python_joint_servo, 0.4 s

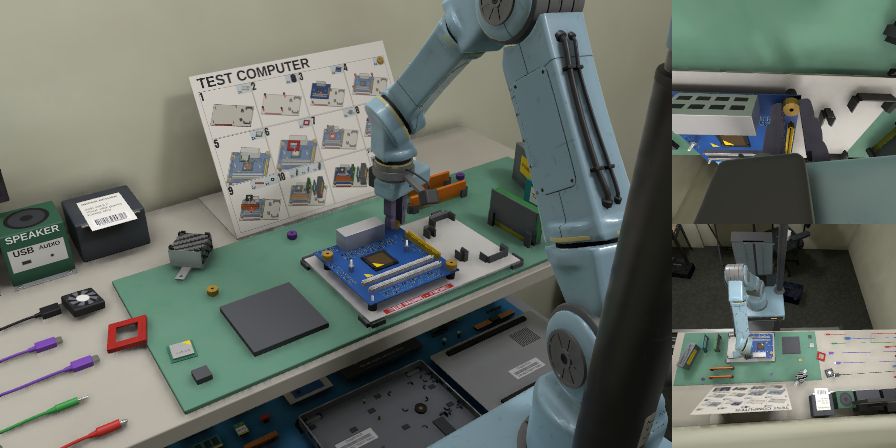R joints 15 29 12 110 -21 48 -24, 530 -51 52, 0 0 -100, 22 -98 0, 16. Torso joints 464. Base. Camera -257 564 625, 73 -46 -50, -55 -84 -2
arm.servo_j([0.263, 0.514, 0.204, 1.917, -0.369, 0.842, -0.415])
arm.gripper.move(0.016)
torso.move(0.464)
base.move(0.000, 0.000, 0.000)

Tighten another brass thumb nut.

arm.servo_j([0.079, 0.521, -0.041, 1.888, -0.192, 0.854, 0.321])
arm.gripper.move(0.009)
